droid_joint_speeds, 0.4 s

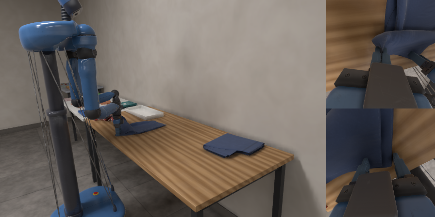R joints -45 -8 98 1 -87 75, 298 7 15, 2 4 -100, -50 -87 -5, 65. L joints 6 -9 107 16 -97 -17, 387 191 71, 4 -26 -96, -23 -94 25, 7. Torso joints 776. Base. Camera -247 -1666 628, 48 84 -24, 86 -51 -5

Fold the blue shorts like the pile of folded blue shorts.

[0.00, 0.02, -0.03, 0.01, 0.02, 0.00, 0.47, 0.00, 0.00, 0.00, 0.00, 0.00, 0.00, 0.96, 0.000, 0.000, 0.000, 0.000]
